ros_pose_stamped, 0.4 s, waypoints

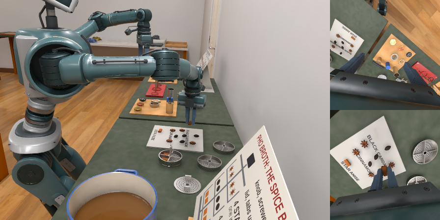R 546 -112 102, 1 -1 -100, 77 -64 1, 14. L 424 240 310, 0 0 -100, 0 100 0, 110. Base. Camera 100 -1020 531, 32 88 -36, 95 -32 4
right_pose: {position: {x: 0.5458, y: -0.1117, z: 0.1016}, orientation: {x: 0.906, y: 0.423, z: 0.002, w: 0.005}}
right_gripper: {position: 0.0142}
left_pose: {position: {x: 0.4243, y: 0.2401, z: 0.3102}, orientation: {x: 0.000, y: -1.000, z: 0.000, w: 0.000}}
left_gripper: {position: 0.1100}
base: {forward: 0.0000, left: 0.0000, turn_left: 0.000}

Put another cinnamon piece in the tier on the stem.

right_pose: {position: {x: 0.4658, y: -0.1982, z: 0.1135}, orientation: {x: 0.889, y: 0.458, z: -0.001, w: 0.002}}
right_gripper: {position: 0.0102}
base: {forward: -0.0001, left: 0.0000, turn_left: 0.000}
